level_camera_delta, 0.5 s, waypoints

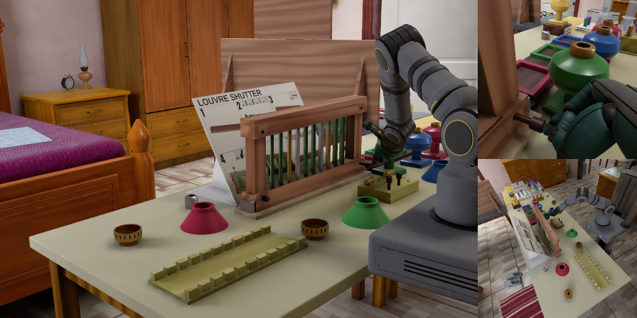R 384 431 1551, -46 78 42, 68 0 74, 0, tips 17 37 68, 15 37 104, 5 37 62. Base. Camera 479, -1 25 97, 100 3 0

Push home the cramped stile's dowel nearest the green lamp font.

R486499508501499501500t501501500i499508503m500500500 B500500500
